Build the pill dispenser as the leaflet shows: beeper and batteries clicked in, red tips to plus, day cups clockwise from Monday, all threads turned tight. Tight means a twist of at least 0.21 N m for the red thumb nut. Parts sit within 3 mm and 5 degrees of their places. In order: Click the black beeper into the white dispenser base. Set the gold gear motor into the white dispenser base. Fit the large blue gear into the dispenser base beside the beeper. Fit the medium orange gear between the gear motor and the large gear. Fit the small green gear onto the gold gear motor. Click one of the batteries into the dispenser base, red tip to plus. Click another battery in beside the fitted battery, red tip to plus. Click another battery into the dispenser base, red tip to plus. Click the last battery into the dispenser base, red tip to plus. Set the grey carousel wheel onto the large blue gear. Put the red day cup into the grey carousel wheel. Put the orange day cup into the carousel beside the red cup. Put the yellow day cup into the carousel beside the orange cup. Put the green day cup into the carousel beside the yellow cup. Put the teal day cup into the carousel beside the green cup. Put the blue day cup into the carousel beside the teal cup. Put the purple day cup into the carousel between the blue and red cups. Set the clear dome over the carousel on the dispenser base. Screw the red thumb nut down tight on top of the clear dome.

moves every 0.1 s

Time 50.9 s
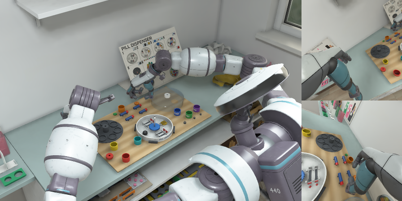C537 R488767619501600500400501502020t524529633i525585635m509554592e627718612 L435715494500600500565500424119t522514652i530370654m506370654e444708368

R487516528500484500500t500504499i500497499m500500498
R489516525500487500500t500502500i500499500m500500501
R491516520501489500500t500501500i500499500m500500501e483510497
R493517517501491500500t500501500i500501500e485508497
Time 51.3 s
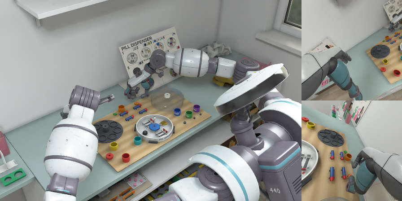C537 R484773628501600500401501484017t524531633i526584635m509554593e619724611 L435715494500600500565500424119t522514652i530370654m506370654e444708368

R495516512501494500500i500501500e488506498
R497516507500496500500
R498512504
R500508502
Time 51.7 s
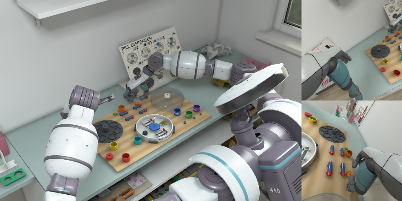C537 R482779631501600500402501479017t524532633i526584635m509554593e615727610 L435715494500600500565500424119t522514652i530370654m506370654e444708368

R500504500
hold
hold
hold
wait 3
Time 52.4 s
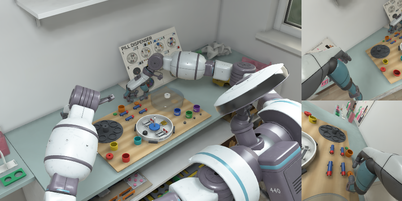C537 R482779631501600500402501479017t524532633i526584635m509554593e615727610 L435715494500600500565500424119t522514652i530370654m506370654e444708368

R500504501
R500509502500500501500
R500512502
R500510502t500501500i500499500
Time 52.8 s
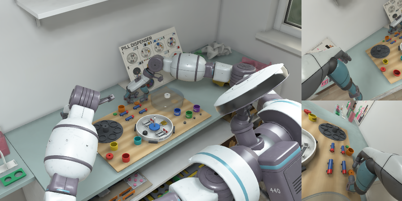C537 R482783631500600500402500479017t524532633i526584635m509554593e615729610 L435715494500600500565500424119t522514652i530370654m506370654e444708368

R499507501t500505500i501495500
R500505500
R500503499i501496500
Ri500496500
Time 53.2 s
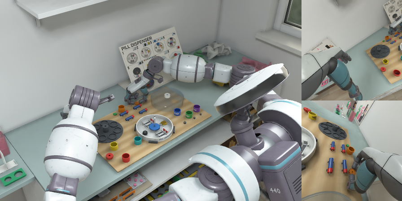C537 R482784631500600500402500479010t525537633i527579635m509554593e615730610 L435715494500600500565500424119t522514652i530370654m506370654e444708368

Rt500501500i500496500
Rt500502500i500496500
Rt500499500i500500499
Rt500501499i500499499m500500497
Rm500499496
R500498500t500503499i500497500
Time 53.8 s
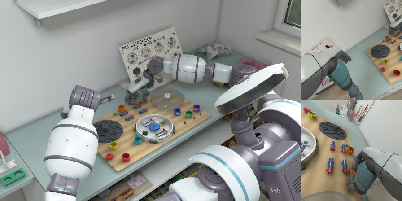C537 R482784631500600500402500479008t524537633i526577634m509554590e615730610 L435715494500600500565500424119t522514652i530370654m506370654e444708368

R499494500m500500496
R500488498500501500500m500500496
R503483494500504500500t500504499i500496499m500500496e507488503
R508481489500507500500m500500496e516485504
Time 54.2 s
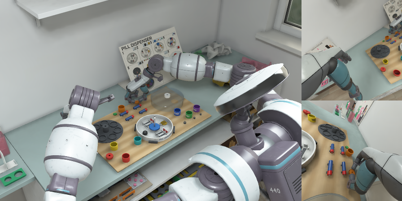C537 R482781631501600500402501481007t524537633i526576635m509553586e616728610 L435715494500600500565500424119t522514652i530370654m506370654e444708368

R512480483500511500500t500502499i500498499
R516484477500515500500t501503499m500501498
R519486472500519500500i501497499
R522489467500522500500t501504499m500501499
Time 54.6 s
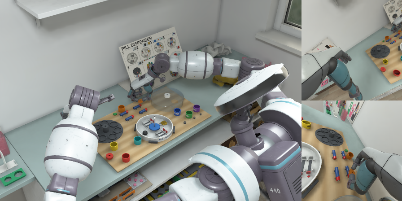C537 R488774622501600501400501501007t524538633i526576635m509554583e627722612 L435715494500600501565500424119t522514652i530370654m506370654e444708368

R524491464499524500500m500501498e529485501
R525494462499525500500i500496498e524487500
R525498461499526499500t500505499i500495498m500501498e519491500
R524500462499525499500m500501498
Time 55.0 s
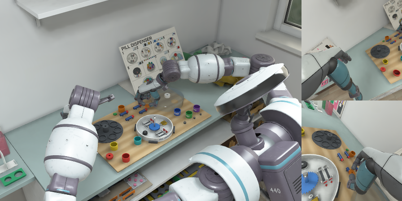C537 R498772607500600500406500535007t524538633i526576636m509555581e637717612 L435715494500600501565500424119t522514652i530370654m506370654e445708368

R524502464499525499500
R522502466500523499500
R520504468500521499500e495501500
R517505473500519499500e494500501
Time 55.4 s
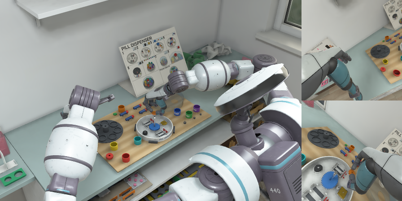C537 R508773594500600500422500563008t524538634i526576636m509556579e639718612 L435715494500600500565500424119t522514652i530370654m506370654e444708368

R515506477500516499500e490501500
R513508481500513499500e491504500
R510509485499510499500e492504500
R507510490499507499500
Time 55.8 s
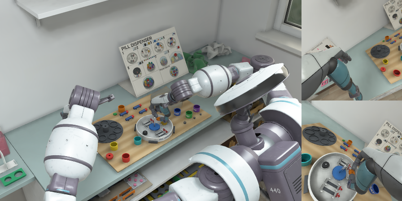C537 R513775585500600500436500577008t524538634i526576636m509556579e637719612 L435715494500600500565500424119t522514652i530370654m506370654e445708368

R503509494500504499500t502504498i501497498
R501506497500502499500t501503499i500497499m500499502
R500503499m500499504
Rm500499504
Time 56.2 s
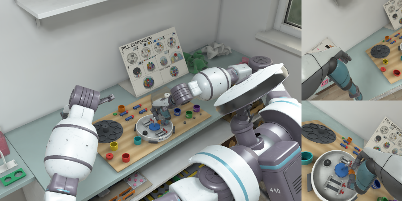C537 R514778584501600500439500579007t524538634i526576636m509555581e635721612 L435715494500600500565500424119t522514652i530370654m506370654e444708368

Rm500499503
hold
hold
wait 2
R501501500502500500500
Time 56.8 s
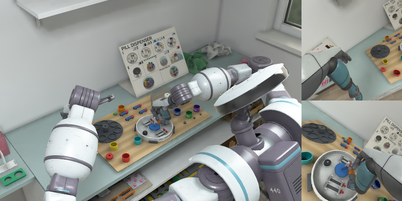C537 R514778584501600500439500579007t524538634i526576636m509554584e635721612 L435715494500600500565500424119t522514652i530370654m506370654e444708368

R502501499504500501500
R502502499504500501500m500500501
R501503499
R500504500501500500500
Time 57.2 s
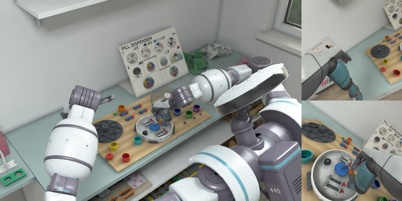C537 R514779584500600505439496579007t524538634i526576636m509554585e635721612 L435715494500600500565500424119t522514652i530370654m506370654e444708368

R500505500
R500505500
R500500500
hold
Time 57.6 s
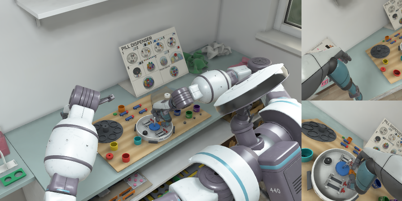C537 R514779584500600505439496579007t524538634i526575636m509554585e635722612 L435715494500600500565500424119t522514652i530370654m506370654e444708368

hold
hold
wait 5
R500499500
R500498500
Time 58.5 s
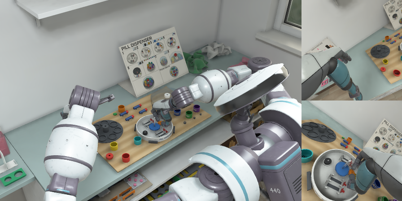C537 R514779584500600505439496579007t524538634i526575636m509554585e635722612 L435715494500600500565500424119t522514652i530370654m506370654e444708368

R500498500500501500500
R501500501500503500500
R501501501500504500500
R500503500
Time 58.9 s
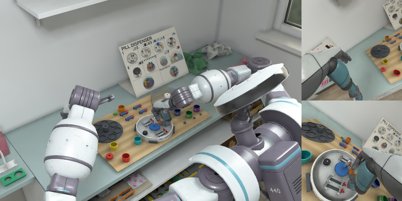C537 R515779584500600505441496581007t524538634i526575636m509554585e634722612 L435715494500600500565500424119t522514652i530370654m506370654e444708368

R500504500
R500504500
hold
R500501500
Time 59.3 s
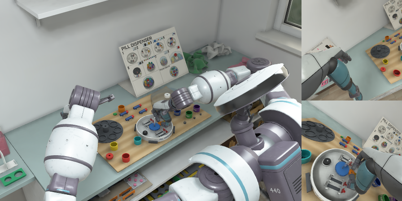C537 R515780584500600505442496581006t524538634i526575636m509554585e634723612 L435715494500600500565500424119t522514652i530370654m506370654e444708368

hold
hold
hold
Rt500502499i500499499
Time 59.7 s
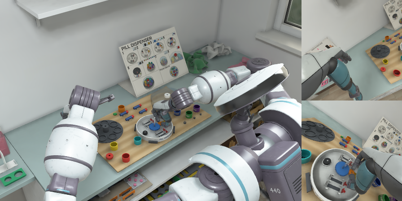C537 R515780584500600505442496581006t524538634i526575636m509554585e634723612 L435715494500600500565500424119t522514652i530370654m506370654e444708368

Rt499500500i500499500
Rt500499500i500501500
hold
Rt501498500i500502500
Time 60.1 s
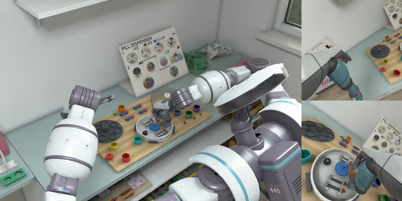C537 R515780584500600505442496581008t524537634i526576636m509554585e634723612 L435715494500600500565500424119t522514652i530370654m506370654e444708368

Rt500496500i499506500m500500504
Ri499506500m500500506
Rt500498499m500500506
Rm500500504
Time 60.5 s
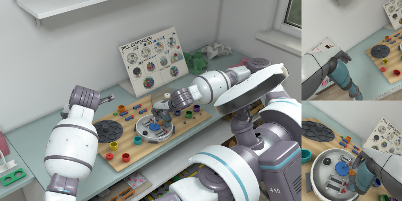C537 R515780584500600505442496581014t524534633i526582636m509554591e634723612 L435715494500600500565500424119t522514652i530370654m506370654e444708368

hold
Ri500500499
Rm500500501
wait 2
R500493500
R499486500
R498476501499500500500e499486501
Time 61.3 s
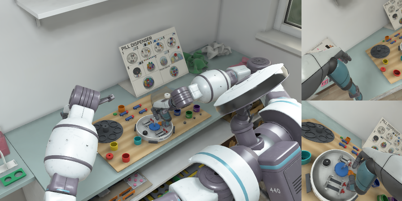C537 R515778584500600505442496581014t524534633i526582635m509554593e634722612 L435715494500600500565500424119t522514652i530370654m506370654e444708368

R496470501t500501500e496482501
R488466505
R478469508499501499500
R465475514499502499500
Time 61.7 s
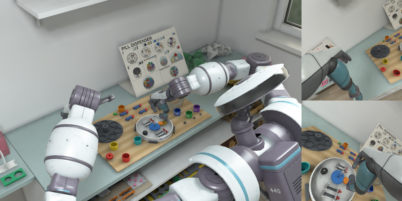C537 R510765586500600504442497582013t524534633i526582635m509554593e630715612 L435715494500600500565500424119t522514652i530370654m506370654e444708368

R454482518499503500500e461490498
R445491521500503500500e454494496
R440498523500503500500e451497494
R439507523500503500500e450503492
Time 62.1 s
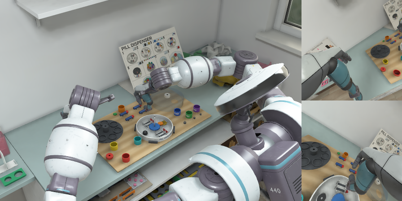C537 R490760593502600502446499584013t524535633i526582635m509554593e612713611 L435715494500600500565500424119t522514652i530370654m506370654e444708368

R439512524500503501500e452506490
R443517522500503501500e454509488
R448521521e457511487
R456524517501502501500e463512487
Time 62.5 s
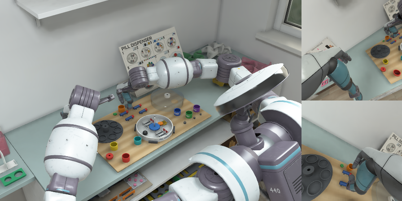C537 R467766602502600501449501586013t524535633i526582635m509554593e593715606 L435715494500600500565500424119t522514652i530370654m506370654e444708368

R465526514501502502500e471514489
R475525510e482513492
R485524507500501501500
R493519504
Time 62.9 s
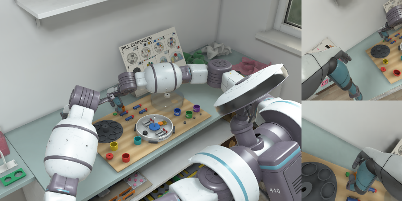C537 R456775607502600501451500587013t524535633i526582635m509554593e583720602 L435715494500600500565500424119t522514652i530370654m506370654e444708368

R497515501
hold
hold
R501500500
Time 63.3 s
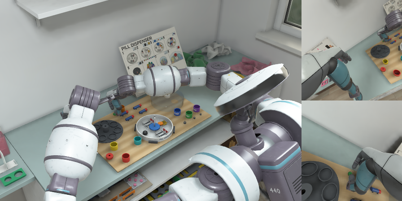C537 R455779607501600501451500587013t524535633i526582635m509554593e582722602 L435715494500600500565500424119t522514652i530370654m506370654e444708368

hold
hold
hold
hold
R500505501
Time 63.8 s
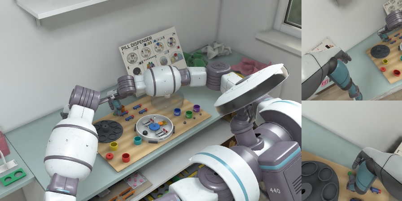C537 R455779607501600501451500587013t524535633i526582635m509554593e583722602 L435715494500600500565500424119t522514652i530370654m506370654e444708368

R501509502
R501512502
R501511501t500501500i500499500
R500509500t500504500i501495500
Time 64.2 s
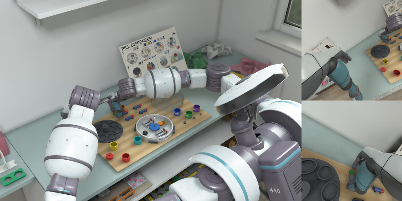C537 R455784608501600501451500587012t524535633i526582635m509554593e583725602 L435715494500600500565500424119t522514652i530370654m506370654e444708368

R500505500500500501500
Ri501495500
Rt500502500i500496500
R500500500i500496500
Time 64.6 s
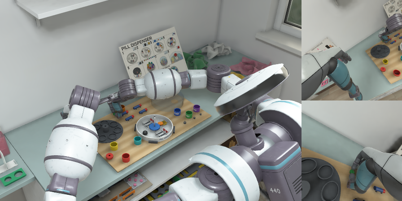C537 R455784608500600501451499587005t525539633i527575635m509554593e583726602 L435715494500600500565500424119t522514652i530370654m506370654e444708368

Rt499502500i500496500
Rt500503500i501496500
Rt500504500i501495500
Rt500501499i500499499
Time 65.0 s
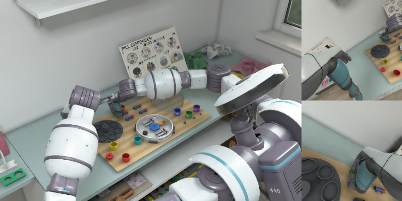C537 R455784608500600501451499587002t524540634i527572636m509554593e583726602 L435715494500600500565500424119t522514652i530370654m506370654e444708368

Rt500502498i500498498m500500497
Rt501502498m500499496
Rt501504499i501496499
Rm500500496
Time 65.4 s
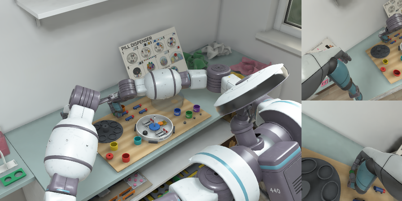C537 R455784608500600501451499587001t524541633i527572635m509553589e583726602 L435715494500600500565500424119t522514652i530370654m506370654e444708368

Rm500500496
Rm500500496
Rm500500496
hold
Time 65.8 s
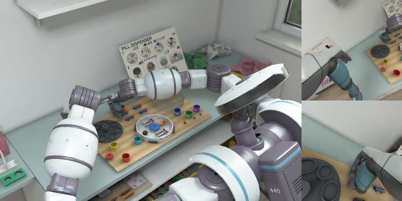C537 R455784608500600501451499587002t524541633i527572635m509554584e583725602 L435715494500600500565500424119t522514652i530370654m506370654e444708368

R499496500m500500496
R500491499e501491501
R504484498
R511479497500499500500m500501498
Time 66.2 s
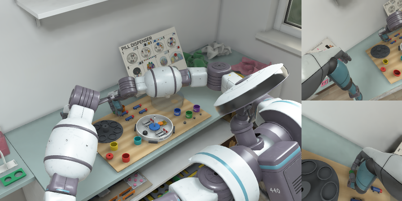C537 R456780607500600501451499587001t524541633i527572635m509553581e584723602 L435715494500600500565500424119t522514652i530370654m506370654e444708368

R521478494
R530480491500498500500
R541484488500497499500t501505498m500502499e536492513
R549487485500496499500e544491514
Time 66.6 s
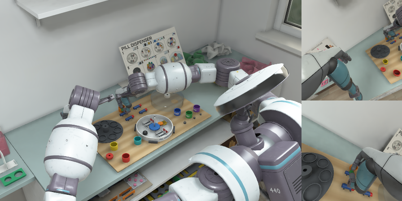C537 R469773603500600502448499585002t524541633i527572636m509555579e594720606 L435715494500600501565500424119t522514652i530370654m506370654e445708368

R556490483499496499500e551492514
R560494481499496499500e554497512
R561498481499496499500e553499509
R558501481499496499500e553500507
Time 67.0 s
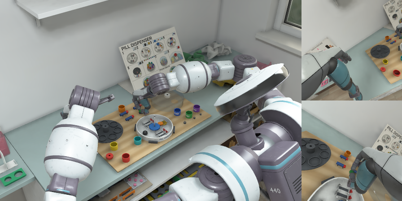C537 R493771596500600502443499582003t524541633i527572636m509556578e615718611 L435715494500600501565500424119t522514652i530370654m506370654e445708368

R553504483499496499500e548501504
R548505485499497499500e544501502
R541507487499498499500e537502500
R534509489499498499500e531503499
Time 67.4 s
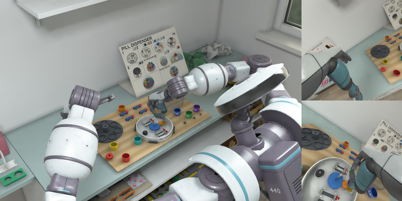C537 R511773590500600501440499580003t524541633i527572636m509556578e633718612 L435715494500600501565500424119t522514652i530370654m506370654e445708368

R527510491499498499500
R520510494
R512510496
R505509498500499499500
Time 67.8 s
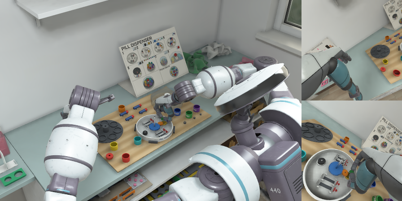C537 R518777587500600500439500579003t524541633i527572636m509556578e641720612 L435715494500600500565500424119t522514652i530370654m506370654e445708368

R502506500
hold
R500500500
hold
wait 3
